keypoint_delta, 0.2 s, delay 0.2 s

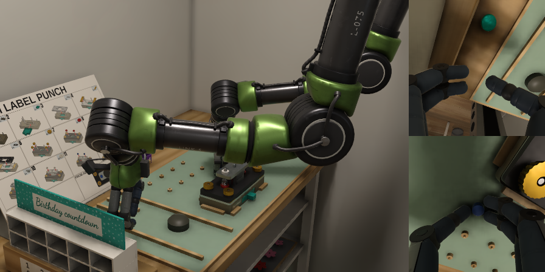R 55 604 1278, 0 100 0, 6 0 -100, 17, tips 0 -17 146, 12 18 147, -12 16 147. L -136 522 853, 1 100 0, 19 0 98, 20, tips 0 19 129, 12 -18 131, -12 -18 131. Base. Camera 630, 1 37 93, 100 -2 0

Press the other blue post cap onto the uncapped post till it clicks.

R500501500501500484499500518t500505500i500491499m500494500 L500500500t500500500i500500500m500500500 B500500500
